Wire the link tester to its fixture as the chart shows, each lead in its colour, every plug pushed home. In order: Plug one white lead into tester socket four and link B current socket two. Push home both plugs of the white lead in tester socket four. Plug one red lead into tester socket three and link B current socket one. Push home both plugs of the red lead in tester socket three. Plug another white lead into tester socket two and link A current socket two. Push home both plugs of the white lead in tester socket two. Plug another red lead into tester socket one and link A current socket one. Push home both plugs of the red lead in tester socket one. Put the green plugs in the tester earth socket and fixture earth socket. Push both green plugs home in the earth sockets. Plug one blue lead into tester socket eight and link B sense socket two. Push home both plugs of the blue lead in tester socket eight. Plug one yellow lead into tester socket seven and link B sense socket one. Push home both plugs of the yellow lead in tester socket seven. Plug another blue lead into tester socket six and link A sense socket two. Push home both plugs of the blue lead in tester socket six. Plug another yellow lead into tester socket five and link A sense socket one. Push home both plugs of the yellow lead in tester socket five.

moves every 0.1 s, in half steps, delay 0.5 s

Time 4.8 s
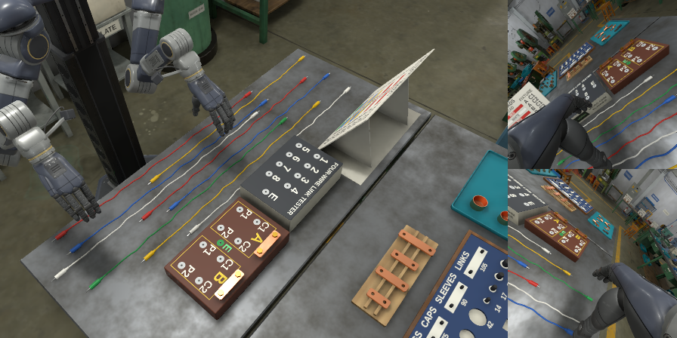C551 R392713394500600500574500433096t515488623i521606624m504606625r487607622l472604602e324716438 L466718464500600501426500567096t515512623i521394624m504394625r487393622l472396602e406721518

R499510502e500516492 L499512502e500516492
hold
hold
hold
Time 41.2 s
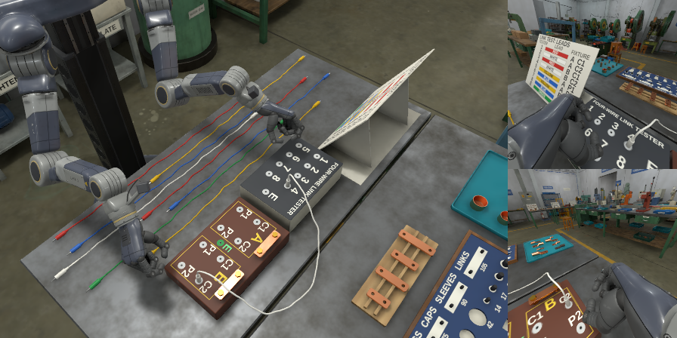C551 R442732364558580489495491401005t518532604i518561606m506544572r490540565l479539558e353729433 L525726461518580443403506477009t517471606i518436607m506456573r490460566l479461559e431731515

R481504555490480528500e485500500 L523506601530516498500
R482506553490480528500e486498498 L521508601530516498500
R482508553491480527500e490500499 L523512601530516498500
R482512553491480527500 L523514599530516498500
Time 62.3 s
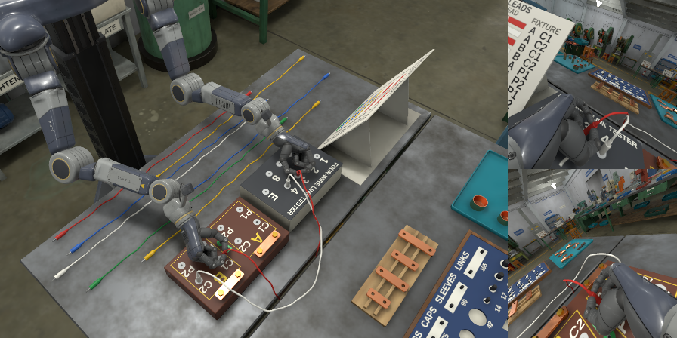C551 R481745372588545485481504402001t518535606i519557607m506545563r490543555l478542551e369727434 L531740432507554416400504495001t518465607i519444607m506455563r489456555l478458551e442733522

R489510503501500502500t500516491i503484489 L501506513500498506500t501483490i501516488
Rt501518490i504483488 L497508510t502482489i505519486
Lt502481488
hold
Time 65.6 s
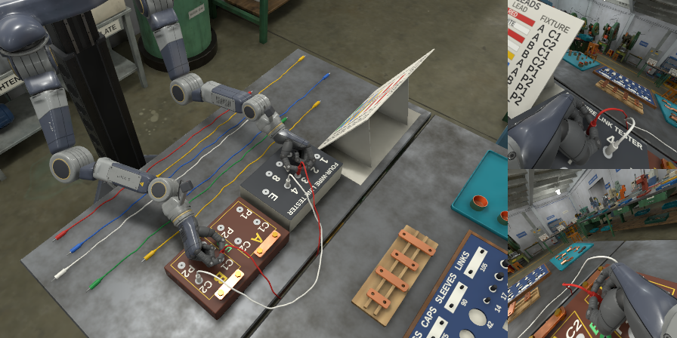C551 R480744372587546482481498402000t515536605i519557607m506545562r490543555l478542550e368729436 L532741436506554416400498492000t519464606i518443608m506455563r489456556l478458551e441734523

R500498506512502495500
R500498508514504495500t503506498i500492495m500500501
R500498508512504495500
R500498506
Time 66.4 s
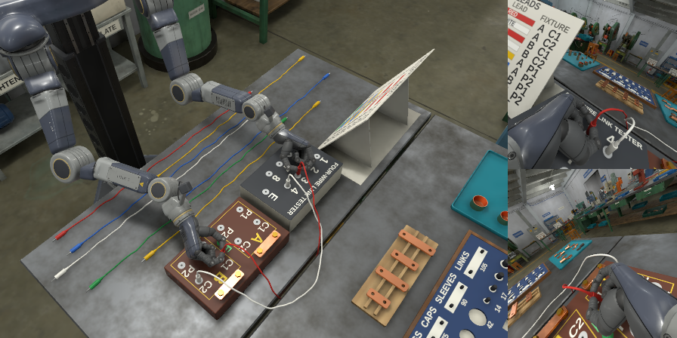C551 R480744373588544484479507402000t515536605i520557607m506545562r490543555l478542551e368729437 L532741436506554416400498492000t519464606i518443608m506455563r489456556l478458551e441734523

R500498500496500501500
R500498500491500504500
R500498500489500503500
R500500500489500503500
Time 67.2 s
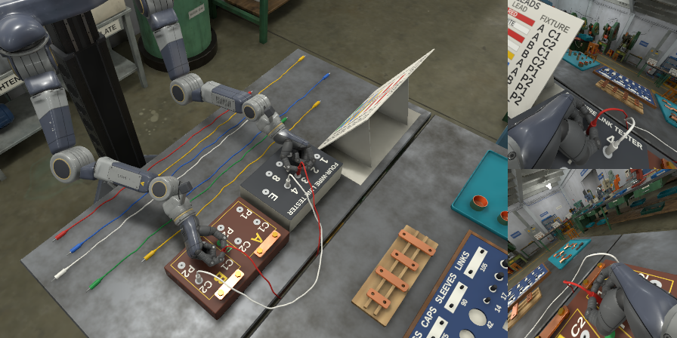C551 R481744373588544483479505402001t516535606i519557607m506545563r490543555l478542551e369729436 L532741436506554416400498492000t519464606i518443608m506455563r489456556l478458551e441734523

hold
R498498499 Lt499482490i505521483
R496500499
hold
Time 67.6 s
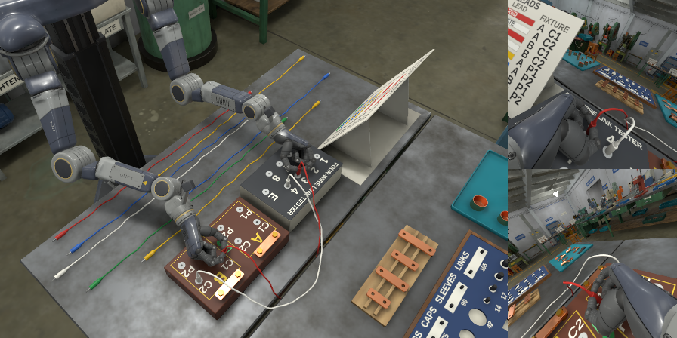C551 R481744372587544479479497402001t516535606i519557607m506545563r490543555l478542551e369729437 L532741436506554416400498492000t519464607i518443608m506455563r489456556l478458551e441734523

R498502501
R498502501
R498502501
hold
Rt502508497i501493495
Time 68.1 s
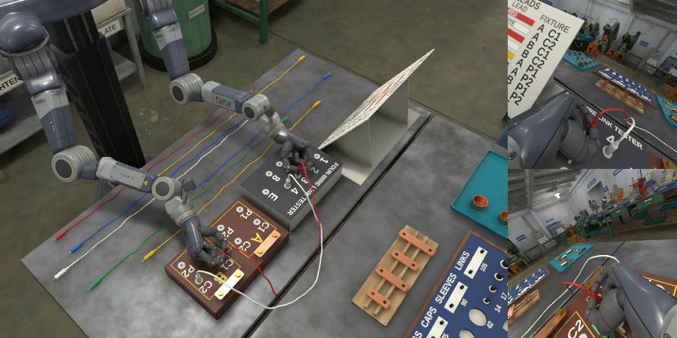C551 R481745372587544479479497402001t516535606i519557607m506545563r490543555l478542551e369729437 L532741436506554416400498492000t518464607i519443608m506455563r489456556l478458551e441734523

hold
hold
hold
hold
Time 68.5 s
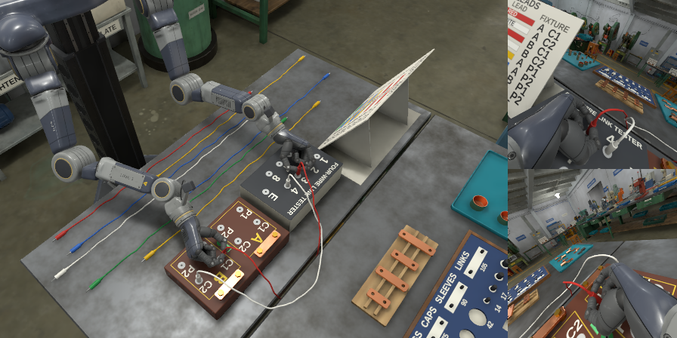C551 R480745372587544479479497402001t517535606i519557607m506545563r490543555l478542551e369729437 L532741436506554416400498492000t518464607i519443608m506455563r489456556l478458551e441734523

R497500503
R497500503498500501500
R495500503497500505500
R493502504497500505500t501507497
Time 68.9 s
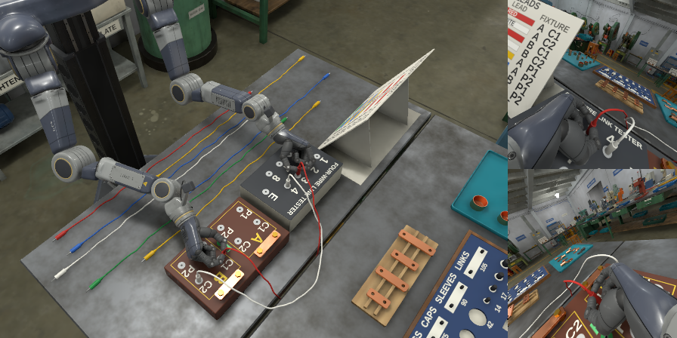C551 R480745372587544479479497402001t517536606i519557607m506545563r490543555l478542551e369729437 L532741436506554416400498492000t518464607i519443608m506455563r489456556l478458551e441734523

R491502504495500505500t501509496i502490494
R491502504495500505500t501511495i502488493
R491504502497500505500t501513493i503487491
R491502502497500505500t501516492i501485490
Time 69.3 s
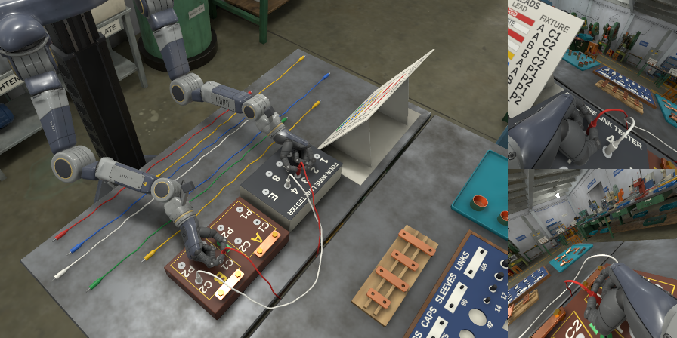C551 R480745372587545479479495402001t517536606i519557607m506545563r490543555l478542551e369729437 L532741436506554416400498492000t518464607i519443608m506455563r489456556l478458551e441734523

Rt501518489i499486489
R496504501t501519488i502484488
hold
Rt502519489
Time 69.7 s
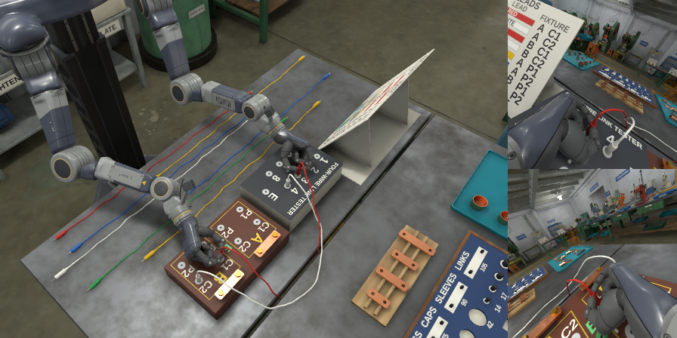C551 R479746372585547477479491403000t519535606i523556606m506545563r490543555l478542551e368730437 L532741436506554416400498492000t518464607i519443608m506455563r489456556l478458551e441734523

hold
R498506501 L499508504
R498508501 L499512504502500501500
R499510502501500504500 L499514504506500502500
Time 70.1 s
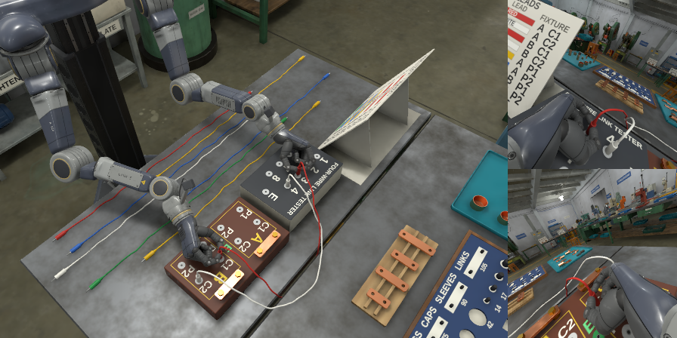C551 R478746372584548477479489403001t518535606i519557607m506545563r490543555l478542551e367730437 L532741436506554416400498492000t518464607i519443608m506455563r489456556l478458551e441734523

R499512502 L499516504508500502500
R499510502503500505500 L499514504506500502500
R499510504502500507500 L497514503506500502500
L497514503506500502500t498482490i505521482
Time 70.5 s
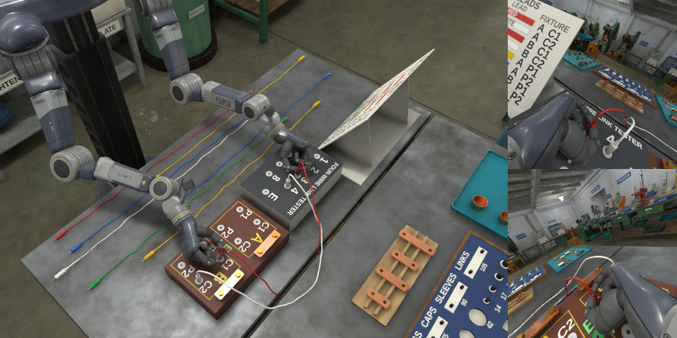C551 R478746372584548477479489403000t519536606i519557607m506545563r490543555l478542551e367730437 L532741436506554416400498492000t518464607i519443608m506455563r489456556l478458551e441733523

L499514504
hold
hold
hold
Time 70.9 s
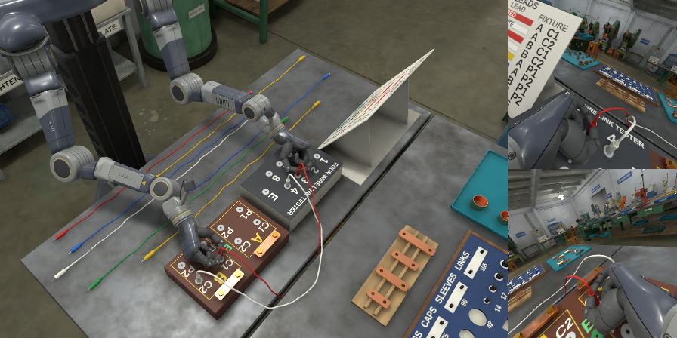C551 R478747372583551477480490403000t519536606i519557607m506545563r490543555l478542551e368729437 L532742436506557418400498492000t518464607i519443608m506455563r489456556l478458551e442733522

Rt499518489
hold
hold
R499504502 L498508506
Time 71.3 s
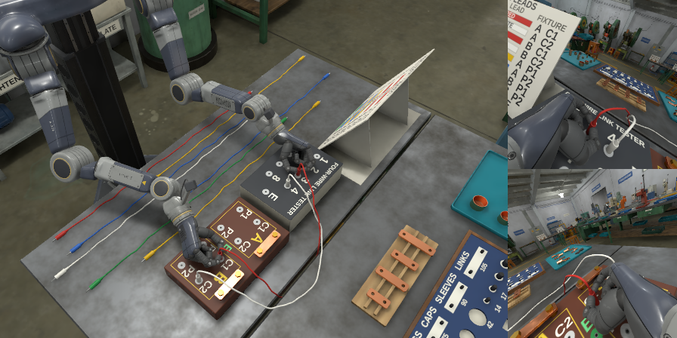C551 R478747372582552477480489403000t520536606i519557607m506545563r490543555l478542551e368729437 L532742435506558418400499492000t518464607i519443608m506455563r489456556l478458551e442733522

R499498502t499517490i503484489 L498500506t499484491i504520485
R498496501t499509495i501491495 L499498504t499492496i502511493
Rt501500500i500499500 Lt501500500i500501500
Rt500498500i500501500 L498498506t501502500i500498500
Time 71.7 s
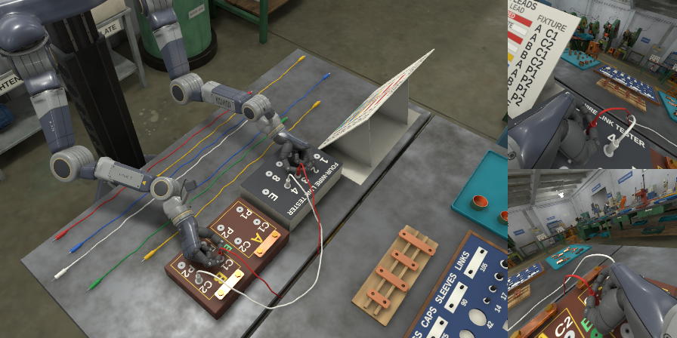C551 R478747372582552477480489403000t520536606i519557607m506545563r490543555l478542551e368729437 L532742435506558418400499492000t518464607i519443608m506455563r489456556l478458551e442733521

Rt501497501i500503500 Lt501503500i500497500
Lt500503501i500496500
R501498502 Lt500502500
Rt500500499i500502500m500499502r500499501l500499501 Lt499500500i500497500m500501503r500502502l500501502
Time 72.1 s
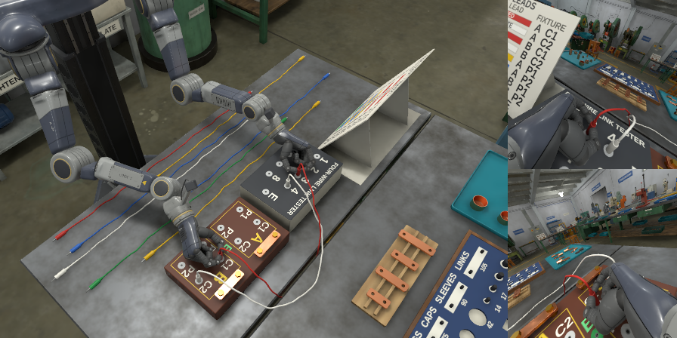C551 R478747372582552477480490403001t519535606i519557607m506545563r490543555l478542551e368729437 L532742436506558419400498492001t517465607i518443608m506455563r489456556l478458551e442733521

Rt499499499m500499505r500499502l501497503 Lm500501506r500501504l500501503
R502492501505500505500t498499500i499502501m500498507r500498506l501497504 L499492498504500499500t499500499m500500506r500502506l501502506
R506484500512500516500t498499500m500499507r500499504l501499505e518468472 L500482492513500499500i499500500m500500506l501501504
R510478501517500523500m500500506r500499506l501500504 L499478487517502498500m500500506r500500503
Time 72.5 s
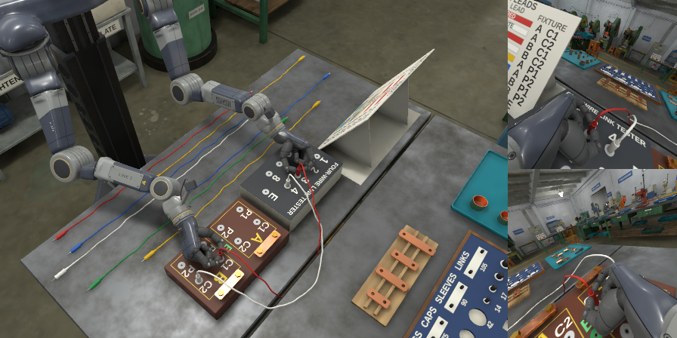C551 R478747372582552477480490403005t520532607i519560607m506545563r490543555l478542551e368729437 L532742436506559419400498492007t518469607i518439608m506455563r489456556l478458551e442733522

R513480499518498526500m500500502r500499505 L499478487517502498500r500500502l500500502
R512484516516498519500m500500502l500500502 L486482492513500499500r500500502
R509490536m500500502r500500502l500500502 L464490495506500500500m500500501
R505500536r500500501 L463502498r500500501l501500501
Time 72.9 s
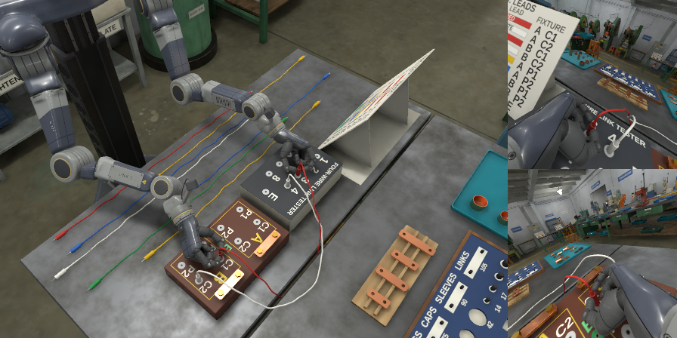C551 R479746372579557480480493402006t518532606i518562608m506543570r490541560l478539555e369726434 L532740435506562422400499491007t517468606i518437608m506456570r490459562l478460556e443731520

R501510519 L481512501r500501501l501500501
R501518504l501500501 L496518501
R500522500 L501520502r500501501l500500501
R498520499 L501522502
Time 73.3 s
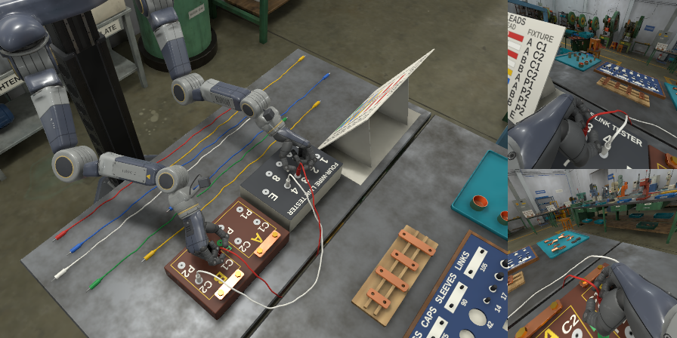C551 R481743375571569487481500402006t518532606i518563608m507543573r490540565l478539558e375721431 L529737433506569428400500492007t517468606i518437608m506456574r490459564l478460558e442729517

R496526499 L501528502
R499530498m499501501 L503530503m500500501
R499532496 L505534503m500500502
R499534496 L506536502i499499500
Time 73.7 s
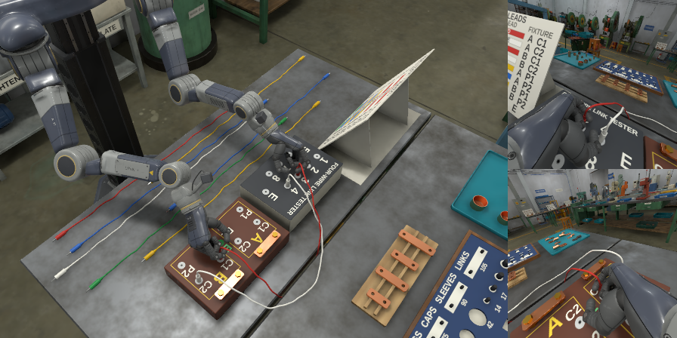C551 R481745377571569486481500402006t518532606i518562608m507543574r490540566l479539559e375722432 L526739433506569427400501492006t517468606i518438608m506457573r490460566l478461559e441730518

R499530496 L504532501
Ri499502501m500501503 L504530501i499498501m499499503
Li498497501
Ri498503501 Lm499499504
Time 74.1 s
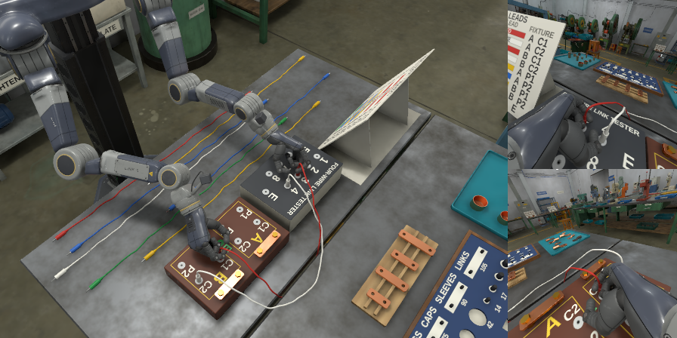C551 R481747377571569486482499402006t518532606i519561607m506543573r490540566l479539560e375722432 L527741433507568427400502492006t517468606i518439607m506457573r490460566l478461559e441731518

Rm500500504
Rt500499500i498504501 Lt500501501i498495502
R499516496t500495501i497509501 L502516501t500506501i497490501m500498504
R499494496i496510501m500501504e497492489 L502494501i497489502
R499480489t499496500i496510501 L510480501t500504500i497489501m500499504
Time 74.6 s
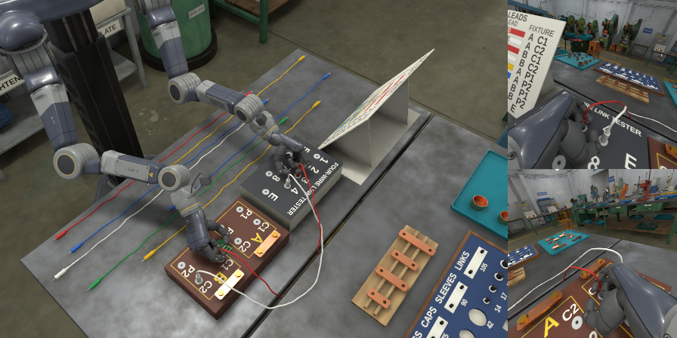C551 R481747377571568485482498402006t518532606i519561607m506543573r490540566l479539560e375722433 L527741433508568427400503492005t517468606i518439607m506457573r490460566l478461559e441731518

R496476482i497507501 L518476503i497492501
R489478487i499500500 L516478510i499500500m500500501
R476486487i500496499 L513488522i501505499
R460490495500500500500i501495499m500500498 L512490540m500500498
R447484506 L508486556
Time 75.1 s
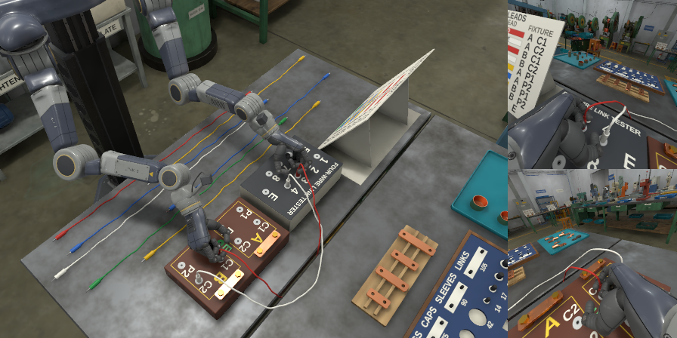C551 R481746375570570486481500402016t517526607i517572608m506544576r490540566l479539560e375721431 L529739433506570428400500492017t517474607i516428608m506456577r490460566l478461559e442730517

R439474513 L508474562i500502500m500500498
R441460513t500499500 L513460561t500501500i500501500
R442458509498496506500t500503500i500497500e462506496 L509458560505504497500t500497500i500504500
R440466507496492514500t501503500e461498490 L497466557514508495500t500498499i500503499m500500499
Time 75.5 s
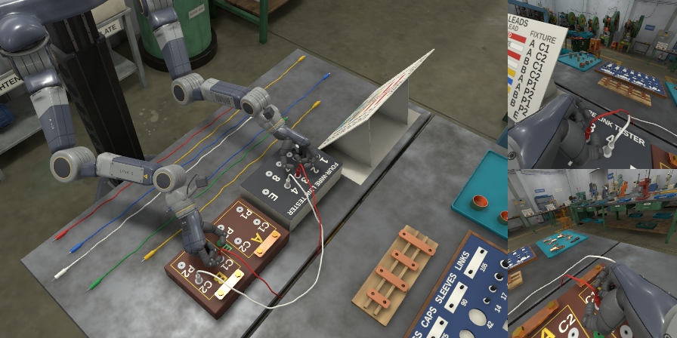C551 R476743373571569487481500402016t517526606i517569608m506544576r490540566l479539560e371722430 L532737437506569428400500492016t517474607i517431608m506456577r490460566l478461559e444730518

R433476503494488521500t500502499i500497499m500500499e458498489 L483478557522512494500t501491496i502509496m500500497r500500498l501500498
R423484500495484528500t501507497i502492496m500500497r500500497l500500498e455496490 L473486561527516491500t500499499i500502499m500500499r501500500l501500500
R418490499494482531500t500501499i500497499m500500499r500500499l500500499e453496490 L470492565529516491500t500494498i501507498m500500498r500500498l500500499
R418494497494482531500t501505498i501494498m500500498r500500498l500500498e451494491 L468496564529516491500t500503502i499497502m500500502r500500501l500500501
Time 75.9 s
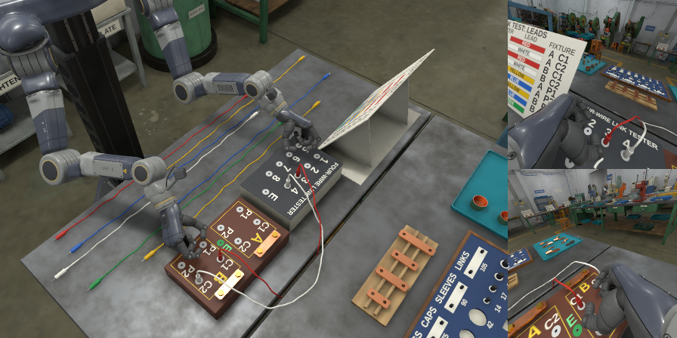C551 R463735375570570487482499402015t517526606i517567608m506544575r490540566l479539560e361726431 L534729451506570429400501493015t517474607i517433608m506456575r490460566l478461559e445732522

R419498495494482531500t500498502i499504502m500500502r500500502l500500501e452494495 L466502563530518489500
R419500495492482531500t500498502e451492497 L465506561530518489500t500503502m500500502
R419504495492482531500i499504502m500500502 L463510561531516492500
R419506495494482531500 L463510561531516492500
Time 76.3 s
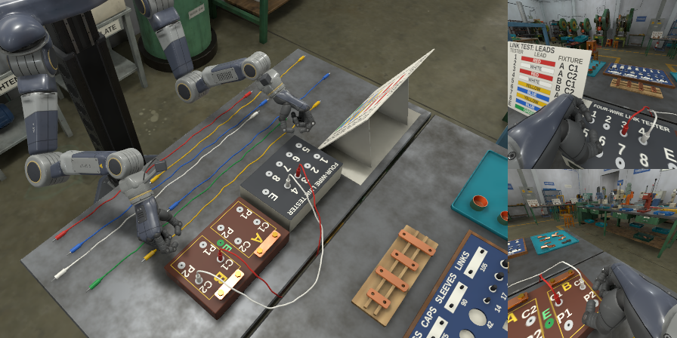C551 R446732375556582490494492400006t518532605i519561605m506544573r490540564l479539558e351726429 L529726464504582443400508504006t517469605i518438606m506456573r490460565l479461559e446734526

R419508495494482531500 L465512561532518490500
R419508493494482531500 L465516561532518490500
R421512495494482531500e451488505 L464520557529516491500
R421516495494482531500e450488509 L467526555529516491500
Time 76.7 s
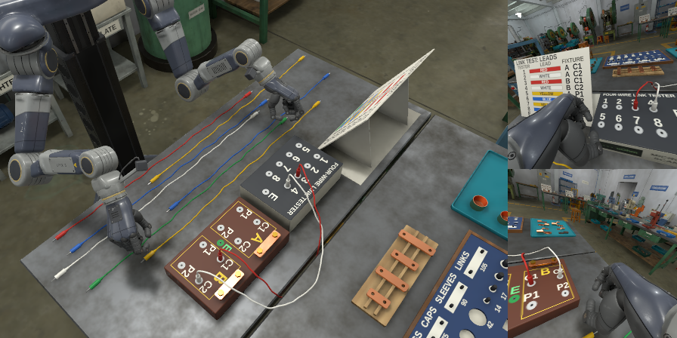C551 R428733374537592491510487401009t518530606i518564607m506544574r490540566l479539559e339725429 L521728479505593462403513519009t518470607i518436607m506456574r490460566l479461559e444737532

R421520493492482531500e453492514 L467530555529518491500
R423524494492482531500 L469534554531516492500
R426528497494482531500 L471540552532516490500
R428532497494482531500 L472544549530518489500
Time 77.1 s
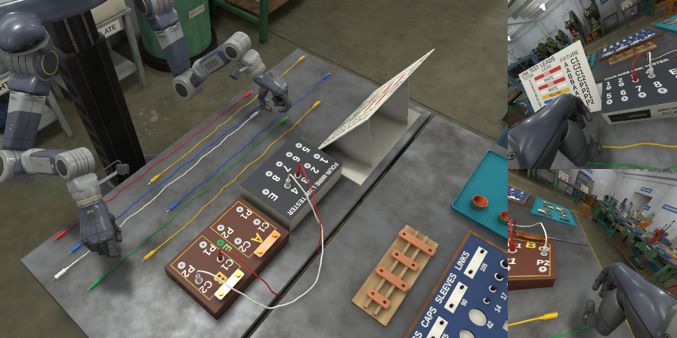C551 R409736372516598490527486405009t518530606i518565608m506544574r490540566l479539559e329724431 L514731492509598484407514535009t518470607i518436607m506456574r490460566l479461559e440741538

R429538495492482531500 L474548545529516491500
R431542496492482531500e460494526 L474550543529516491500
R438544498494484529500 L478550537527516491500
R445542498493486527500 L483546533525514490500
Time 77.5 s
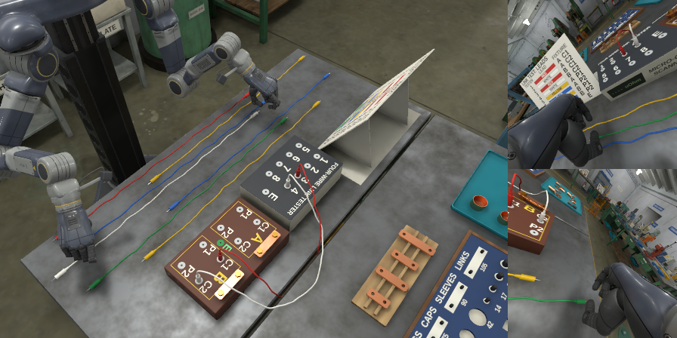C551 R391741370494599485543489410009t518530606i518565608m506544574r490540566l479539559e318723435 L507739504515599506414511549009t518470607i518436607m506456574r490460566l479461559e432745547

R457538499495490519500 L486542527519510493500
R467532499497494512500 L488536522511506497500
R479520501 L492524514
hold
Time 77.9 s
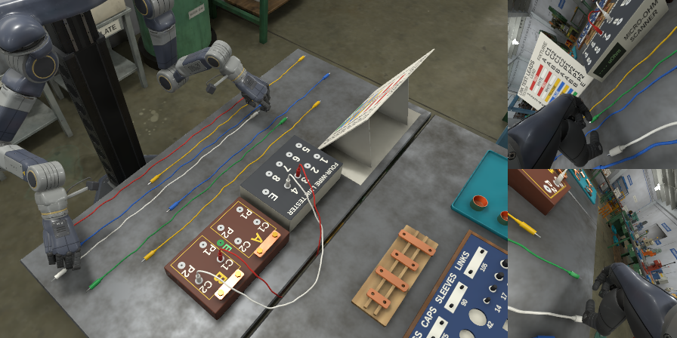C551 R374751369472593477557497418009t518530606i518565608m506544574r490540566l479539559e310722442 L502751515526593527422504562009t518470607i518436607m506456574r490460566l479461559e420747557

R499500504500500500500 L499502504500500500500
hold
hold
hold
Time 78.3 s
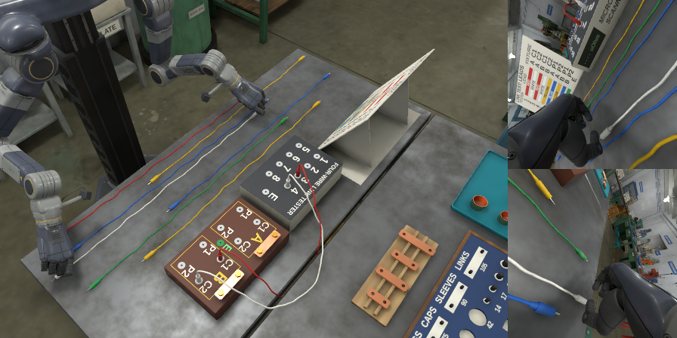C551 R368757368466590473561500421009t518530606i518565608m506544574r490540566l479539559e306723447 L500757519529590532425501566009t518470607i518436607m506456574r490460566l479461559e414746564

R499510502 L499510502
R501522502 L499524502
R501530502 L501532502
R499532502 L501534502502500501500
R499528504 L499528502
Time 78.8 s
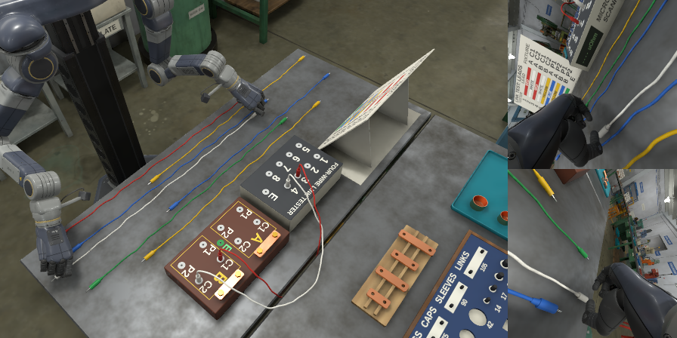C551 R367757368466590473561500421009t518530606i518565608m506544574r490540566l479539559e306723447 L500758519529590533425501566009t518470607i518436607m506456574r490460566l479461559e413746564

R499518502 L499518502
Re499496496 L499508502
R501506502501500502500
L499506502i500500501
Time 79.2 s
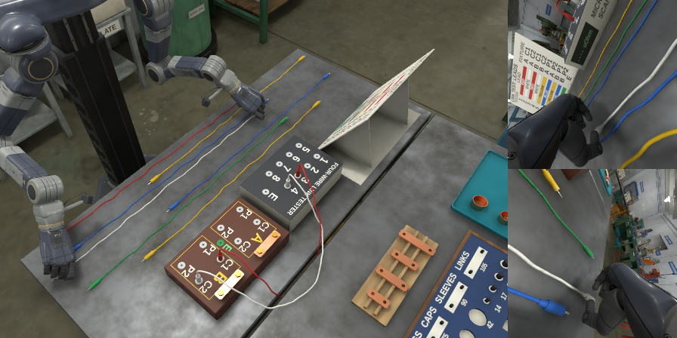C551 R368765368466590473561500421009t518530606i518565608m506544574r490540566l479539559e307726449 L500765519529590533425499566009t518470607i518436607m506456574r490460566l479461559e411746566

Rt500504501i500497501 Lt500496500i500503501
Rt500505500i500496501 Lt500495500i500504501
Li501505500
Ri501496501 Li501505500
